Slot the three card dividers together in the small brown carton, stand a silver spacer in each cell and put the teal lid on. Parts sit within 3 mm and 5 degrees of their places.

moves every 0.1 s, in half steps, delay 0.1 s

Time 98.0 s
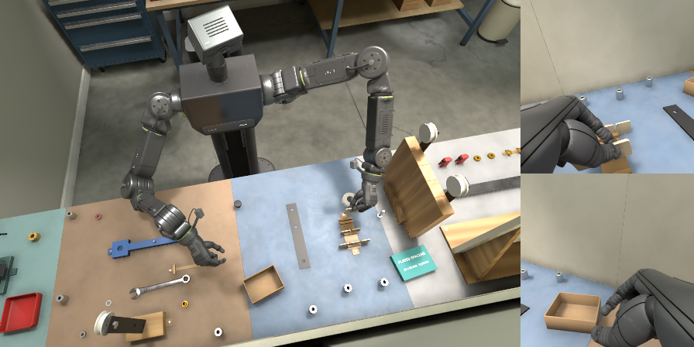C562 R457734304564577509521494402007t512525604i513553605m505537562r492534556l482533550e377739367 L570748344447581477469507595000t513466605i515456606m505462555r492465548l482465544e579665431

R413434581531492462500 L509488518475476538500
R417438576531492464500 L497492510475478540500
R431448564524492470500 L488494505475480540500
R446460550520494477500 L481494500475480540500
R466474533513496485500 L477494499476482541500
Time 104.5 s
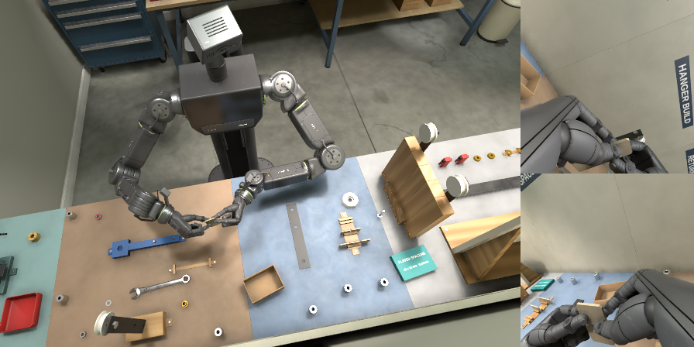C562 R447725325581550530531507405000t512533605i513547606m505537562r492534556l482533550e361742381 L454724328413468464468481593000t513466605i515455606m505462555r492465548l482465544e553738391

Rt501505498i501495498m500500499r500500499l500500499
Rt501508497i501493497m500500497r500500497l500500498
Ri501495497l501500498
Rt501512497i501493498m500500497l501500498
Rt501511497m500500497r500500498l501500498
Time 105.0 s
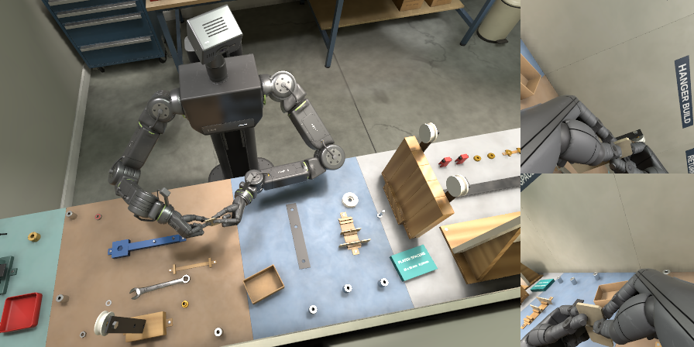C562 R447725325581550530531507405000t513532605i514543605m505537560r492534554l482533549e361742381 L454724328413468464469481593000t514466605i515456606m505462555r492465548l482465544e553738391

Rr500500498
Rm500500497r500500498l500500498
hold
Rm500500498r500500498l500500498
hold
Lt501494498i500504499
Rm500501499r500501499l500501499 Lt501500500i500499500
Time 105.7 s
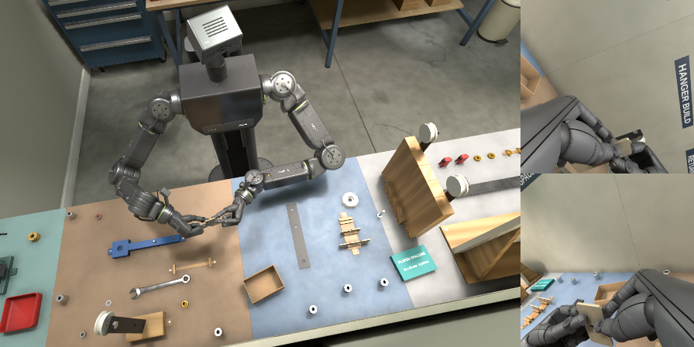C562 R447725325581550530531507405000t513533605i514544606m505537555r492534550l482533545e361742381 L454724328413468464468481593000t514466605i515456606m505462555r492465548l482465544e553738391

Lt500501500
Lt500502500i500498500
Li500497501
Rr500501499l500501499 Lt500502499i499495500
Lt500506499i499489499m500501503r500500502l500500501
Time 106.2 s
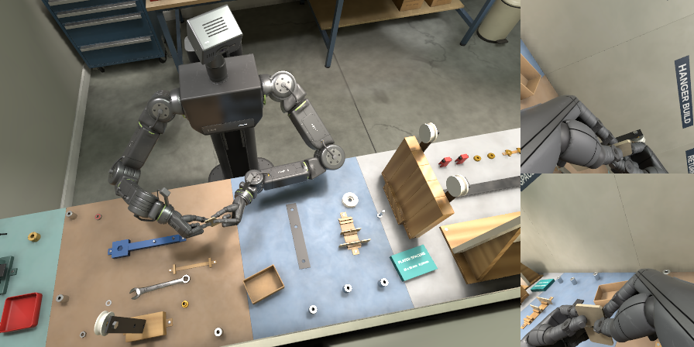C562 R447725325581550530531507405000t512533605i514544606m505538554r492534549l482534544e361742381 L454724328413468464468481593000t513469606i515456606m505462555r492465548l482465544e553738391

Lt500507499i499491499m500500505r500500503
Lt500505500i499494499m500501506r500501503l501502503
Lm500501503r500502503l500501503
Lm500501503r500502503
Lm500500502l500500501
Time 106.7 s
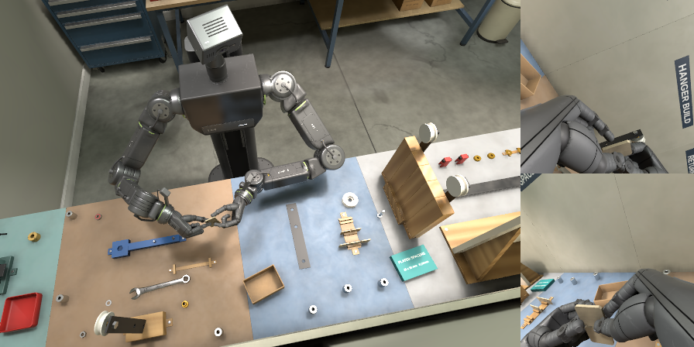C562 R447725325581550530531507405000t512533605i514544606m505538554r492535548l482535543e361742381 L454724328413468464468481593008t513476605i513446606m505463560r492466551l482467546e553738391

L503500503r500500502l500500501
L509502505r500499502l501501503
L524508512l501501502
L542514520t499499499l500500501
L562520522501500503500l500500501
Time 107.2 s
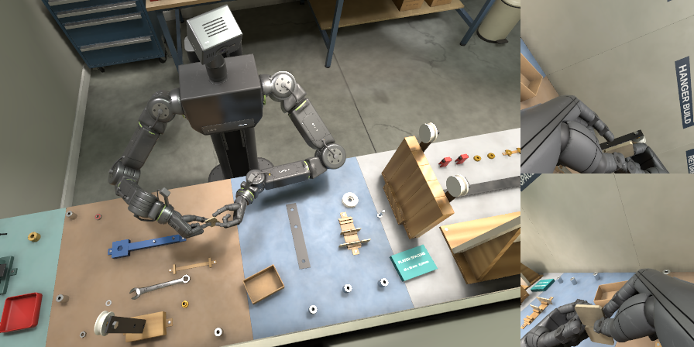C562 R447725325581550530531507405000t512533605i514544606m505538554r492535548l482535543e361742381 L456725328413468464468481593008t513476605i513446606m505463562r492466555l482467550e554738392

R501498503 L579524521506498508500
R502498501497498501500 L585524510512492516500
R505500497493496502500 L582522495517488524500
R511504493486490506500 L574518479524484531500
R519506485476482509500 L569516469526482536500
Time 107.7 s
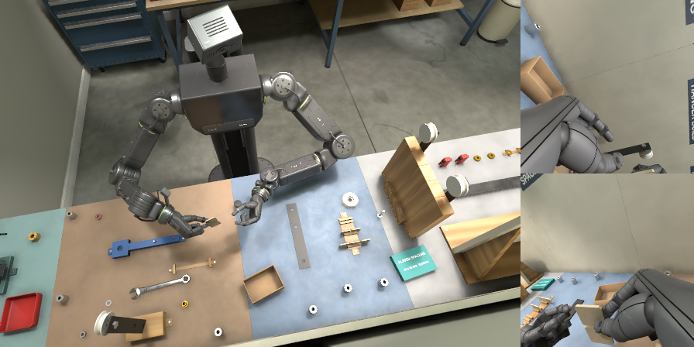C562 R448725325580551531532506406000t512533605i514544606m505538554r492535548l482535543e361742381 L471729330417463458467472590007t512475604i513446606m505463562r492466555l482467550e563738403

R525508481469476513500 L566514464528480536500
R530510478464472514500 L566514464530480539500
R531510476462472515500 L566512464530480539500
R531510476460470514500 L564510464530480539500
R531512476459470516500 L562510465528478538500
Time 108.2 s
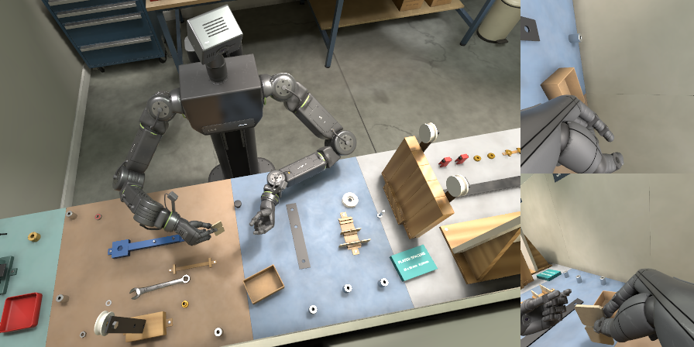C562 R453727321570565531548489413000t512533605i514544606m505538554r492535548l482535543e366742375 L486732322435454440467446577007t512475604i513446606m505463562r492466555l482467550e566739407

R531512476459470516500 L559510466525478540500
R531512476459472516500 L558510470523478541500
R531510476460472514500 L555510473520476542500
R530510478460470514500 L552510477518476543500
R530512478460470514500 L552510477516476543500
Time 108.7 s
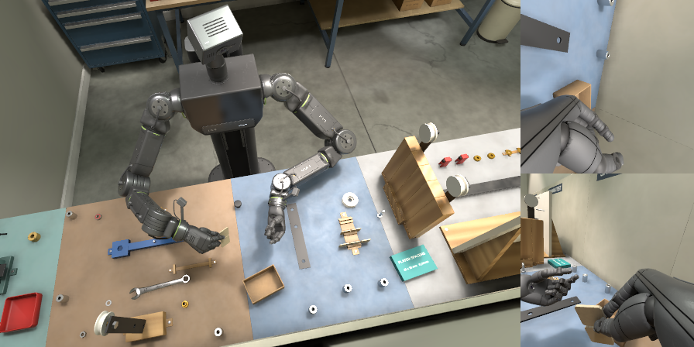C562 R458730315556579523567473431000t512533605i514544606m505538554r492535548l482535543e374740369 L498734315459450423475426562007t512475604i513446606m505463562r492466555l482467550e566740408

R530512478459470516500 L552508475516476543500
R530512478459470516500 L552510475518476543500
R530512478459470516500 L552508475518476543500
R530512478460470514500 L552508475518474543500
R530514478460472514500 L552506475516474543500
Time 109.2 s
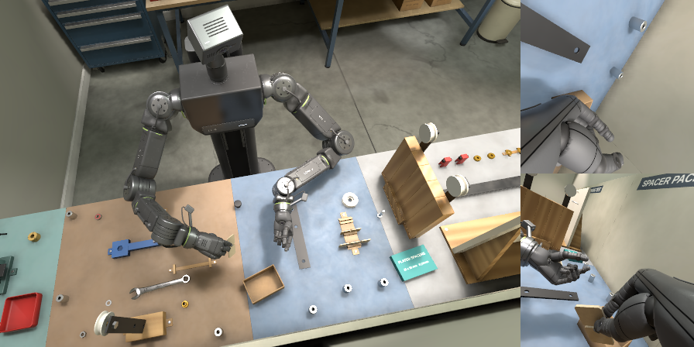C562 R464734310543590510583465456000t512533605i514544606m505538554r492535548l482535543e381737363 L510736309488452413490414549007t512475604i513446606m505463562r492466555l482467550e564742408

R530514478460472514500 L552506475516474543500
R530514478459472516500 L552506475516476543500
R530512478459470516500 L550506474518476543500
R529512480459470516500 L550506476515476545500
R528514479462470515500 L549506478515474545500
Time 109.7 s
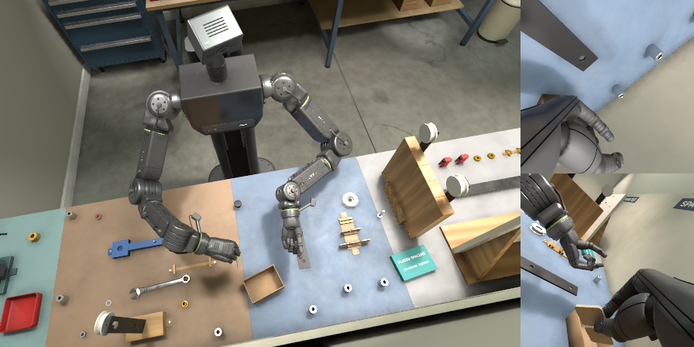C562 R470737304533594492593466484000t512533605i514544606m505538554r492535548l482535543e388734359 L521738303517463409509408539007t512475604i513446606m505463562r492466555l482467550e562743406

R528514479462470515500 L547506484511474543500
R528514479460470514500 L542504488509474543500
R528514479459470516500 L540506492508472542500
R528514479459470516500 L537506495508472542500
R528514479459470516500 L537506495506470542500
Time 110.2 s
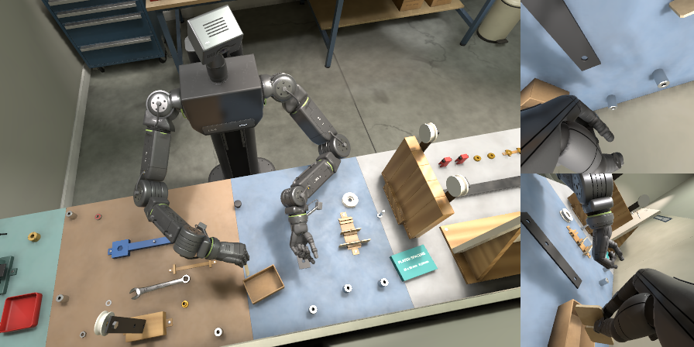C562 R476740299526592473596476513000t512533605i514544606m505538554r492535548l482535543e394731356 L532740300542479412530412536007t512475604i513446606m505463562r492466555l482467550e560743404

R528516479460472514500 L537504495505470544500
R524514483467476512500 L530502497503474537500
R514508490479484508500
Rt502510497 L508500501
hold
